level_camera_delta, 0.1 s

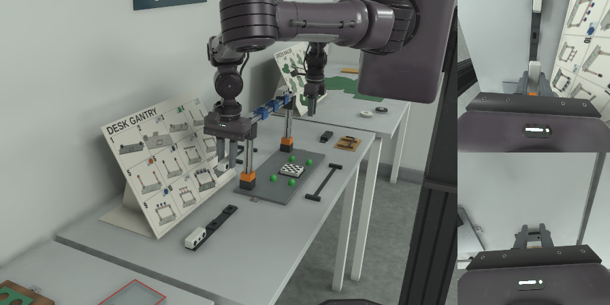R 337 527 1681, 0 100 0, 46 0 89, 24. L 3 465 1047, 0 100 0, -89 0 46, 21. Base. Camera 1399, 1 39 92, 100 -2 0

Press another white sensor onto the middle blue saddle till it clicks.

R500500500 L516462532500500500479 B500500500
